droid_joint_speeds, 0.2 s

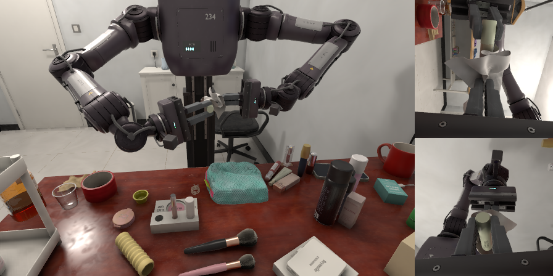R joints 55 39 -72 81 -48 72 -65, 433 -5 250, -43 89 16, 0 18 -98, 18. L joints 70 72 -109 123 7 40 -33, 360 34 251, -1 -100 -1, 0 -1 100, 3. Torso joints 711. Base. Camera 960 -52 428, -89 8 -45, 9 100 -1

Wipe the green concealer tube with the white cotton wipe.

[-0.01, 0.01, 0.01, 0.02, 0.00, -0.01, 0.00, 1.00, 0.00, 0.00, 0.00, 0.00, 0.00, 0.00, 0.00, 0.95, 0.000, 0.000, 0.000, 0.00]
